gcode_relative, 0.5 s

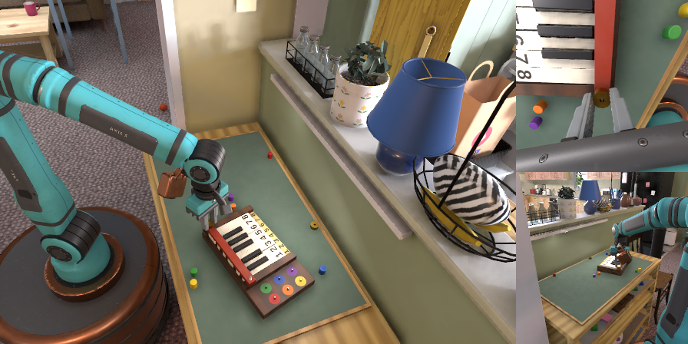R 522 65 77, 0 0 -100, -36 -93 0, 22. Camera 805 -502 863, -19 70 -68, 95 31 5

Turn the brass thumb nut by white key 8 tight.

G91 G1 X0.8 Y-0.7 Z0.0 A-0.1 B0.0 C-56.4 S18.2
